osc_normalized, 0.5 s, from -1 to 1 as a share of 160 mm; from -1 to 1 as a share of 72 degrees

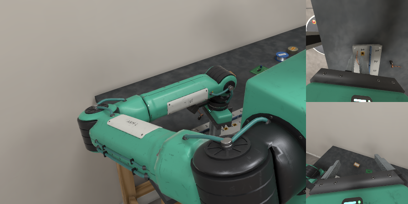R 441 -420 1337, 87 17 -47, 29 -93 21, 110. L 426 -84 885, 1 4 -100, 94 -33 0, 15. Camera -109 493 1601, 67 -44 -59, -58 -81 -6

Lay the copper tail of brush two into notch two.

[0.000, 0.000, 0.000, 0.000, 0.000, 0.000, -1.00, 0.001, 0.006, -0.010, 0.001, 0.001, -0.007, 0.78]
